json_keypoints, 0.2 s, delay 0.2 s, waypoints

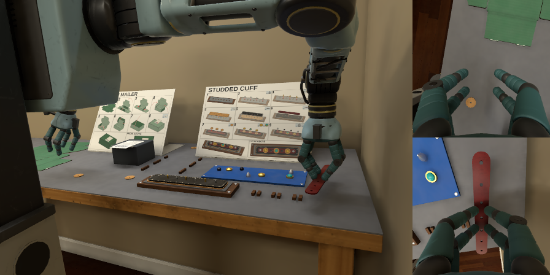R 318 -529 61, 1 -1 -100, -24 -97 1, 8, tips 19 -12 131, 19 13 131, -19 13 131, -19 -12 131. L 344 321 93, -4 34 -94, 99 12 0, 43, tips 19 30 131, 19 -30 131, -19 -30 131, -19 30 131. Base. Camera -368 -504 293, 91 35 -20, 35 -94 -6
{"right": {"points": [317.5, -528.3, 180.5, 321.8, -515.5, 60.5, 314.9, -542.8, 60.6], "thumb": [18.6, -11.6, 131.1], "index": [18.6, 12.7, 131.2], "middle": [-18.6, 12.6, 131.3], "ring": [-18.6, -11.8, 131.1]}, "left": {"points": [349.4, 280.1, 205.2, 375.4, 325.0, 92.5, 312.8, 317.7, 92.8], "thumb": [18.6, 29.6, 130.8], "index": [18.6, -29.6, 131.1], "middle": [-18.6, -29.6, 131.1], "ring": [-18.6, 29.8, 130.8]}, "base": [0.0, 0.0, 0.000]}

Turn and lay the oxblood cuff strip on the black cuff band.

{"right": {"points": [320.5, -407.7, 183.2, 327.7, -400.1, 63.2, 314.5, -415.2, 63.1], "thumb": [18.6, -2.6, 127.5], "index": [18.6, -1.2, 125.5], "middle": [-18.6, -1.4, 125.5], "ring": [-18.6, 1.2, 125.3]}, "left": {"points": [348.9, 282.4, 204.9, 375.6, 325.9, 91.7, 312.3, 318.6, 91.9], "thumb": [18.6, 30.4, 130.8], "index": [18.6, -30.0, 131.1], "middle": [-18.6, -29.9, 131.2], "ring": [-18.6, 30.4, 130.8]}}
